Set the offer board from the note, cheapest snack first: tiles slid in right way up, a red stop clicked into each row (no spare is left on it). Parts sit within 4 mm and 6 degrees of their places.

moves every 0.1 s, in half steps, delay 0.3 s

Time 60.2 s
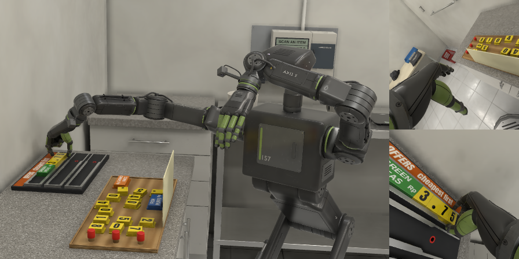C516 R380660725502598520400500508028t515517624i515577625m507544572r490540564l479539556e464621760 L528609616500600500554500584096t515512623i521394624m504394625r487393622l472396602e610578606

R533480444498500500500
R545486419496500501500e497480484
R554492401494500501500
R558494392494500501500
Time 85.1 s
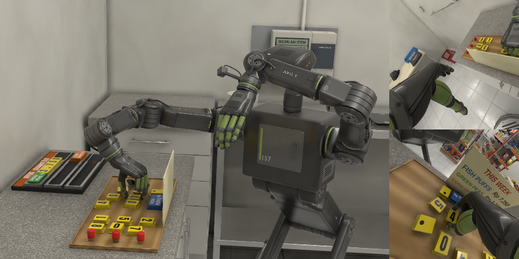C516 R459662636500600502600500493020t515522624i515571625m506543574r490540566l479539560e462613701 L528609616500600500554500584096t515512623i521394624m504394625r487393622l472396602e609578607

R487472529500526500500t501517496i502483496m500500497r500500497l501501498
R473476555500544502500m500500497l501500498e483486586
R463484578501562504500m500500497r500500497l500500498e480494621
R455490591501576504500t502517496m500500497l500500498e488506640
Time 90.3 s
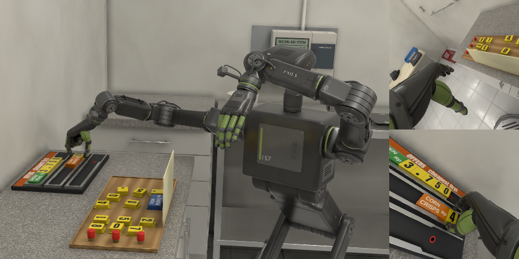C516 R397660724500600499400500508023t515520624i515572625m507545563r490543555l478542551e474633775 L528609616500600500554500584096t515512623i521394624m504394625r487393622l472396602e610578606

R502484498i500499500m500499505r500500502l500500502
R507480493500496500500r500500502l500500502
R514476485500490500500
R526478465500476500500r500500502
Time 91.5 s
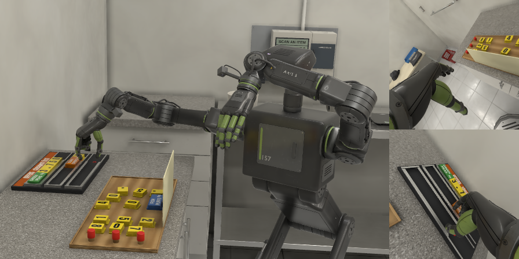C516 R412655702501600500410501457027t515517624i515576625m506543574r490541566l479540559e472631774 L528609616500600500554500584096t515512623i521394624m504394625r487393622l472396602e610578606

R565498406500438500500
R565498406500436500500
R565498407498436498500e476460443
R562498410498440498500e478458443
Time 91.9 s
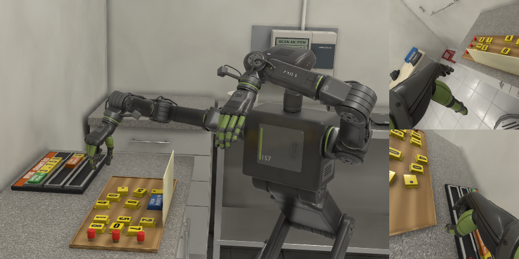C516 R427655681502600500440501420027t515517624i515576625m506543574r490541566l479539560e468627768 L528609616500600500554500584096t515512623i521394624m504394625r487393622l472396602e610578606

R557500417498444500500
R548506435500456500500
R533506456498470500500
R518506477498484500500
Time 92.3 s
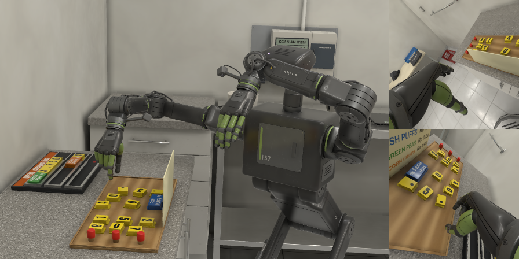C516 R441655661502600501484501401027t515517624i515576625m506543574r490541566l479539560e463618756 L528609616500600500554500584096t515512623i521394624m504394625r487393622l472396602e610578606

R509506492500494500500
R504502499500498500500
R502502502
hold
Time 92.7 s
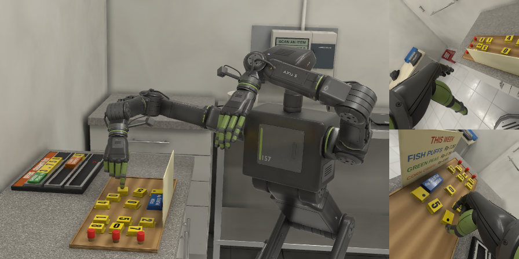C516 R448657650502600502509501400027t515517624i515576625m506543574r490541566l479539560e460615746 L528609616500600500554500584096t515512623i521394624m504394625r487393622l472396602e609578606

hold
hold
R502506500
R502516500498502500500
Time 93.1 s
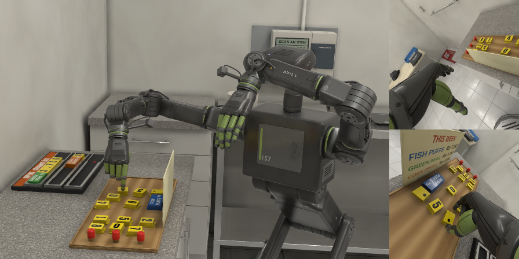C516 R448658650502600502510501401027t515517624i515576625m506543574r490541566l479539560e460615746 L528609616500600500554500584096t515512623i521394624m504394625r487393622l472396602e610578606

R502518500
R502512500t500505500i500495500
R502506500
R504502501i500495500
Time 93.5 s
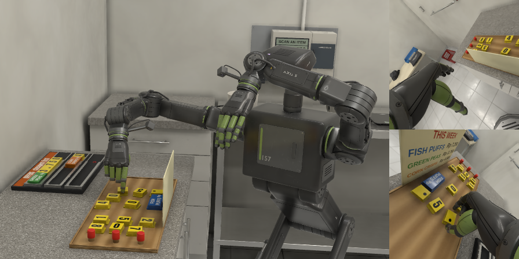C516 R448661650502600501509501400027t515517624i515576625m506543574r490541566l479539560e460616746 L528609616500600500554500584096t515512623i521394624m504394625r487393622l472396602e610578606

Rt500504500i500495500
Rt500504500
R502492500t500502499i500497499
R502486500t501509498i501491498m500500498r500500498l500501498
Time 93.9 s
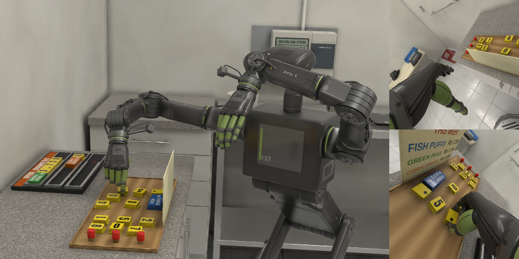C516 R448662650502600501509501400021t515522624i515571625m507543574r490541566l479539560e460616747 L528609616500600500554500584096t515512623i521394624m504394625r487393622l472396602e610578606

R502478500t501515496i502485496m500500497r500500497l500500497
R501474504500502500500t501517496i502484496m500500497l501500497
R495470515500508500500t501517496i502484495m500500497r500500497l501500497
R485470529502518502500i502483496m500500497r500500497
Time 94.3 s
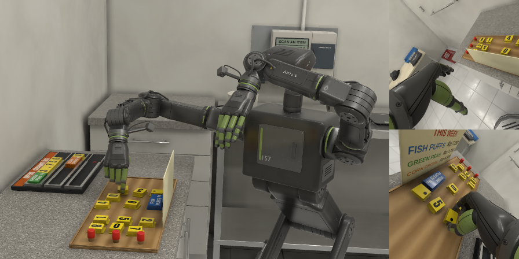C516 R448661650502600501509501400019t515523624i515569625m507543573r490541565l479539559e460616747 L528609616500600500554500584096t515512623i521394624m504394625r487393622l472396602e610578606

R473476553504532501500m500500497l500500498
R458484576504544499500i502484496m500500497r500500497l500500498
R449490590504552499500
R444496597504558499500m500500497r500501497l500501498
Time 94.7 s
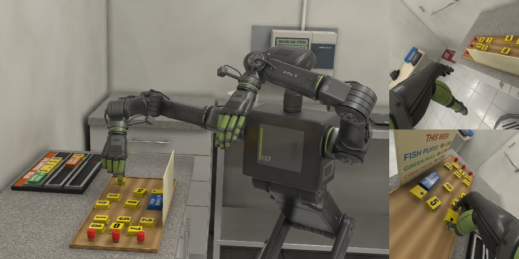C516 R445655655501600502499502400018t515523624i515569625m507543569r490541561l479539555e461616749 L528609616500600500554500584096t515512623i521394624m504394625r487393622l472396602e610578606

R442498601506560499500
R442498601506560499500
R441496602506560497500m500501498r499501498l500501499
R441496602506560497500
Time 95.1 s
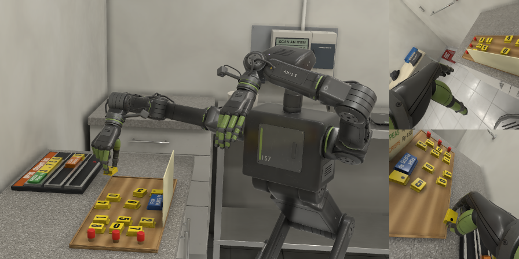C516 R433654675503600503459504409018t515523624i515569625m507543565r490541558l479540553e465623763 L528609616500600500554500584096t515512623i521394624m504394625r487393622l472396602e610578606

R441498602506560497500e518528521
R441498604504560497500e513526514
R439498604503560495500
R441498602503560495500
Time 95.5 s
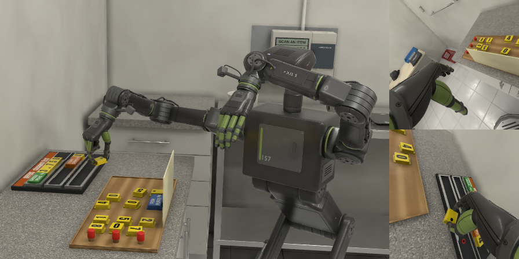C516 R420653697507600504423508437018t515523624i515569625m507544563r490542556l478541552e471629771 L528609616500600500554500584096t515512623i521394624m504394625r487393622l472396602e610578606

R444502599503558495500
R447502592504554497500
R458506572504542497500
R470506550502530498500
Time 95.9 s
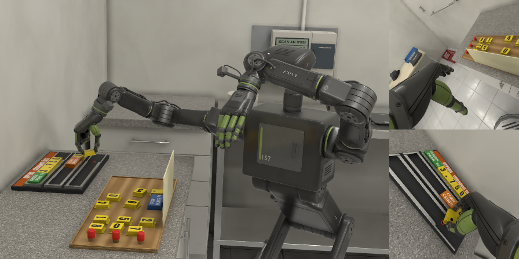C516 R406653720512599501403512478018t515523624i515569625m507544563r490542556l478541551e473633775 L528609616500600500554500584096t515512623i521394624m504394625r487393622l472396602e610578606

R484506527502516500500
R495506509502506502500
R500504502
R502502500
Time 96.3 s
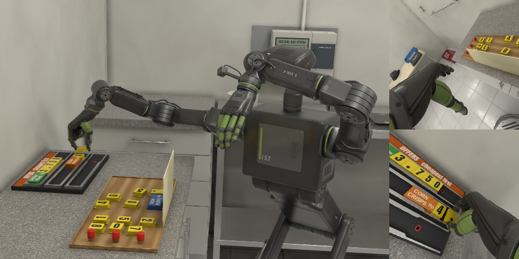C516 R398655734514599498401514506018t515523624i515569625m507544563r490542556l478541551e473633775 L528609616500600500554500584096t515512623i521394624m504394625r487393622l472396602e610578606

hold
hold
R502498500
hold
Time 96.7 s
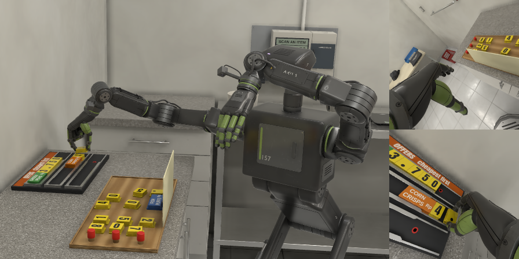C516 R397656735514599499401514508018t515523624i515569625m507544563r490542556l478541551e473633775 L528609616500600500554500584096t515512623i521394624m504394625r487393622l472396602e610578606

hold
R502504500
R500510500498502498500
R502510498
R501506496
R497500492
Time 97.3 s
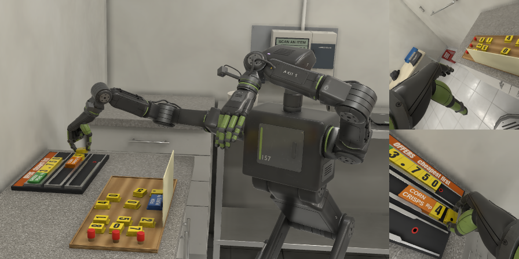C516 R397658735514599499401514509018t515523624i515569625m507544563r490542556l478541551e474633775 L528609616500600500554500584096t515512623i521394624m504394625r487393622l472396602e610578606

R494498489501500504500
R501500482501500516500e507516507
R508502474503500528500e517528517
R506502466501500520500
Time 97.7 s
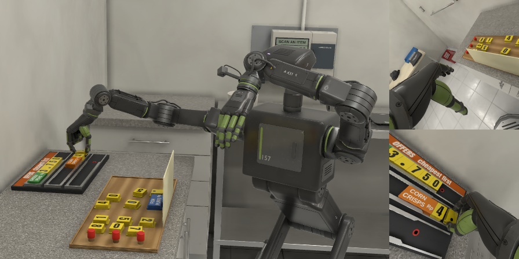C516 R396659734514599498401514509018t515523624i515569625m507544563r490542556l478541551e473633775 L528608616500600500554500584096t515512623i521394624m504394625r487393622l472396602e610578606

R504500463t501513497i501488497m500501500r500501500
R503498469t500504499i500496499m500501500
R501498482t500499500i500501500m500499500r500499500
Rt500497500i501503500m500499500r500499500
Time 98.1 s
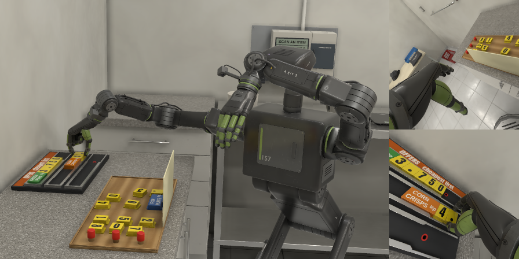C516 R397660728500600499400501509018t515523624i515568625m507544563r490542556l478541551e475636777 L528608616500600500554500584096t515512623i521394624m504394625r487393622l472396602e610579606

R502498498t500495500i500504500
Ri500504500
Rt500498500
Ri500502500m500500503r500499502l500499502
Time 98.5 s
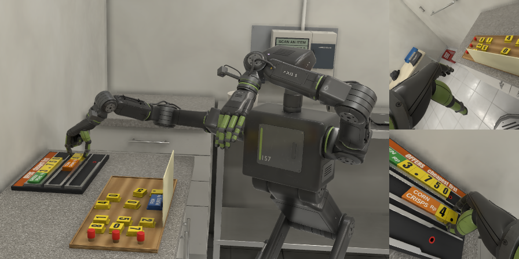C516 R397660725501600499400501509022t515520624i515571625m507544563r490542556l478541551e473634775 L528609616500600500554500584096t515512623i521394624m504394625r487393622l472396602e610578606

R502492500m500499506r500499504
R504484499i500501500m500500506l500499505
R509478492500496502500m500500506r500500506l501499503
R517476483500492502500m500500505
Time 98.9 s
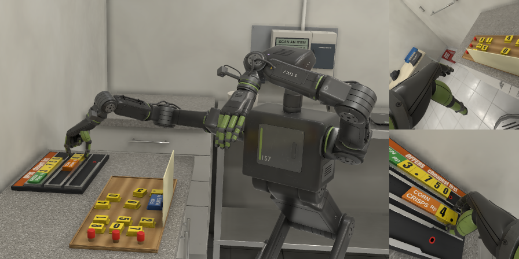C516 R396660725501600499400501509027t515518624i515575625m507544565r490541558l478540553e473634775 L528609616500600500554500584096t515512623i521394624m504394625r487393622l472396602e610579606

R532478464500482500500m500500504r500500504l500500502
R551482440500472500500l500500502
R568490421500462500500r500500502
R578496409500456500500l501500502
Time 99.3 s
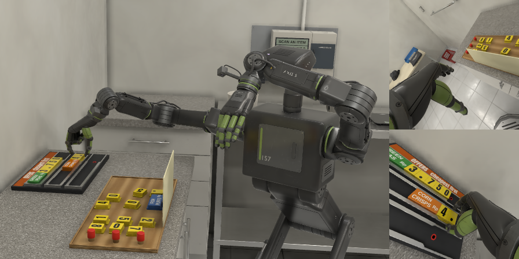C516 R399656722500600498400500504027t515518624i515575625m507543572r490540564l479539556e473633775 L528609616500600500554500584096t515512623i521394624m504394625r487393622l472396602e610579606

R581498405500452500500
R583496402500452500500m500500501
R583496402500452500500
R583498404500452498500
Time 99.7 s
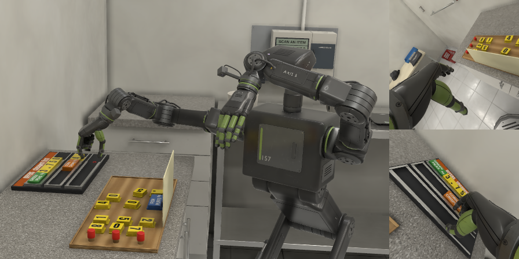C516 R414655704500600499403500475027t515518624i515575625m507543574r490540566l479539559e473632774 L528609616500600500554500584096t515512623i521394624m504394625r487393622l472396602e610579606

R583498404500452498500
R583498402498452500500
R583498402498452500500
R583498404500452500500e477458447
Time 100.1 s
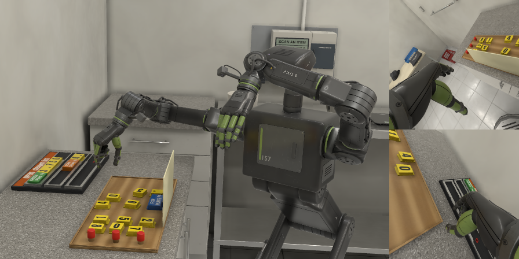C516 R430655686501600500416501445027t515518624i515575625m507543574r490540566l479539559e470628770 L528609616500600500554500584096t515512623i521394624m504394625r487393622l472396602e610578606

R580498409500454500500e478454445
R574500414498458500500e482456442
R559506433498466498500
R540506452498476498500
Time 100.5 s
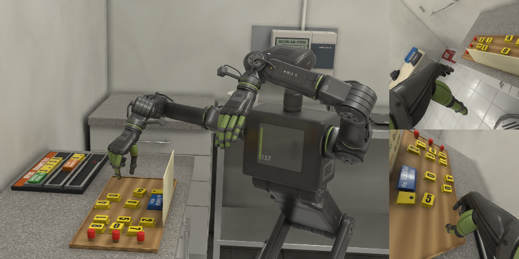C516 R451655662501600501446501416027t515518624i515575625m507543574r490540566l479539559e464621759 L528608616500600500554500584096t515512623i521394624m504394625r487393622l472396602e610578606

R522506476500488500500
R509504492500496500500
R504502497
R502502500
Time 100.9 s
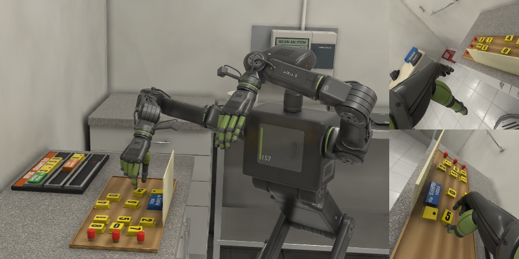C516 R462657649502600501466501406027t515518624i515575625m507543574r490540566l479539559e461613748 L528609616500600500554500584096t515512623i521394624m504394625r487393622l472396602e609578606

hold
hold
hold
R500506502
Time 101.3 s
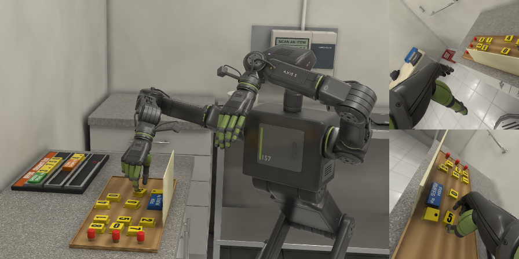C516 R462658648502600501467501406027t515518624i515575625m507543574r490540566l479539559e460613747 L528609616500600500554500584096t515512623i521394624m504394625r487393622l472396602e609578606

R500516502498500502500
R502516502
R504512499t500505500i500496500
R504508499
Ri500495500
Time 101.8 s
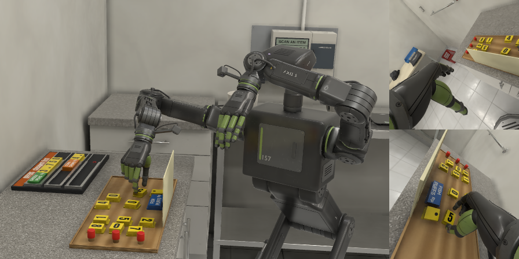C516 R462660648502600500467501406027t515518624i515575625m507543574r490540566l479539559e460614747 L528609616500600500554500584096t515512623i521394624m504394625r487393622l472396602e609578606

R502498502t500503500i500496500
Rt500503500i500495500
R502492502i500497500
R502486500t501509498i501491498m500500497r500500497l500500498
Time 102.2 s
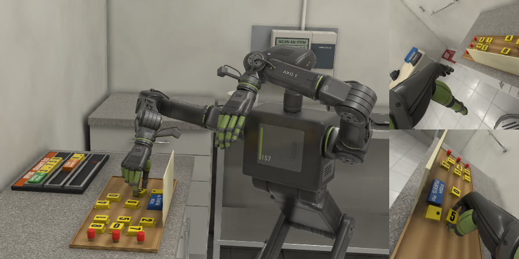C516 R462662648501600500467500406021t515522624i515572625m507543574r490540566l479539559e460615747 L528609616500600500554500584096t515512623i521394624m504394625r487393622l472396602e609578606

R502478500t501515497i502485496
R501474504500502500500t501516496i502484495m500500497r500500497l501500497
R492470514500506500500t501517496i502483495m500500497r500500497
R481470530502512500500m500500497r500500497l501501498
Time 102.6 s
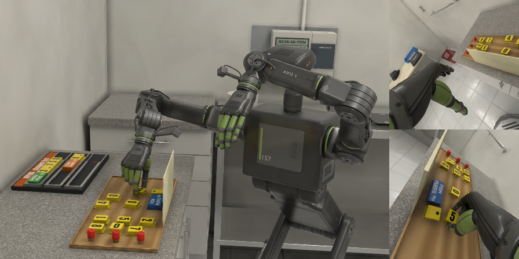C516 R462662648501600500467500406020t515522624i515570626m507543574r490540566l479539559e460614748 L528609616500600500554500584096t515512623i521394624m504394625r487393622l472396602e609578606

R463478555504524499500t502518496i503484496m500500497r500500497l500500498
R444484577504534499500m500500497r500500497l500500498
R433490593504540497500
R428496602504544497500t501517496m500500497r500501497l500501498
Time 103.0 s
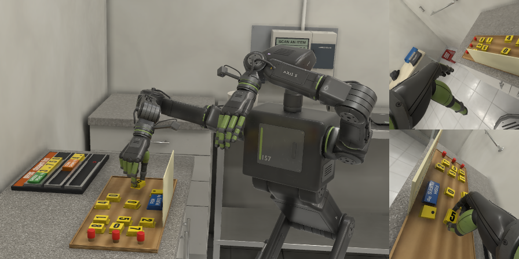C516 R461656650501600500464500407018t515523624i515569625m507544570r490540562l479539556e461614750 L528609616500600500554500584096t515512623i521394624m504394625r487393622l472396602e609578606

R427496604504546497500
R425496604506546497500m500500497l500501498
R425498604506546497500m500501498r499501499
R425498604504544497500e521536529 Le498502500
